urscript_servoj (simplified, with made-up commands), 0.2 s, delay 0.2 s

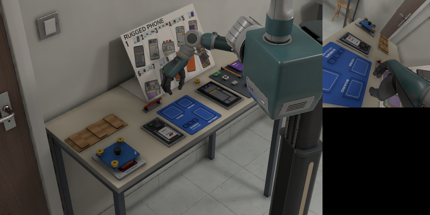R joints -50 25 61 108 82 -70 -55, 174 -506 65, -1 -1 -100, 98 21 -1, 35, tips 15 22 124, 23 72 125, 6 72 125, -10 41 66, -21 39 59. Torso joints 759. Base. Camera 743 1048 1205, -25 -76 -60, -94 33 -2
servoj([-0.8686, 0.4438, 1.0601, 1.8776, 1.4357, -1.2274, -0.9662])
rq_move(163)
set_thumb([0.015, 0.022, 0.124])
set_index([0.023, 0.072, 0.125])
set_middle([0.006, 0.072, 0.125])
set_ring([-0.010, 0.041, 0.066])
set_little([-0.021, 0.039, 0.059])
set_torso([0.759])
set_base([0.000, 0.000, 0.0000])

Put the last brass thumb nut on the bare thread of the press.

servoj([-0.8708, 0.4457, 1.2132, 1.5997, 1.5529, -1.4112, -1.3396])
set_middle([0.006, 0.071, 0.125])
set_base([0.000, 0.000, -0.0002])
